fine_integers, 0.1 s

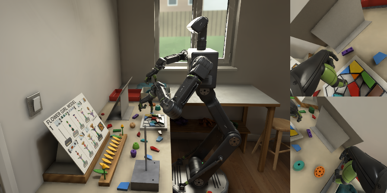R 396 -299 966, 1 0 -100, 95 32 1, 21, tips 16 21 107, 17 72 108, 6 43 74, -10 40 66, -22 39 60. L 410 44 854, 0 1 -100, -99 16 0, 49, tips 15 -1 124, 15 -88 122, 6 -43 74, -10 -40 66, -21 -39 60. Base. Camera 249 1473 1438, 11 -94 -31, -99 -11 -2
39588,-29892,96591,18317,25490,122,2113,1623,2145,10672,1690,7184,10792,617,4333,7423,-1033,4020,6569,-2169,3887,5962,41049,4395,85363,-20322,23856,77,4897,1540,-138,12418,1527,-8766,12200,648,-4305,7403,-960,-4027,6581,-2121,-3915,5968,0,0,0

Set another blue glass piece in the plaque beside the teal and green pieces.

39614,-29912,96602,18312,25483,105,2159,1670,2140,10712,1652,7176,10789,619,4322,7358,-1036,4019,6550,-2104,3892,5907,40346,1928,86064,-20668,23628,-12,3390,1540,-1238,11318,1627,-7566,10800,645,-4308,7382,-962,-4026,6588,-2075,-3933,5911,0,-4,-2
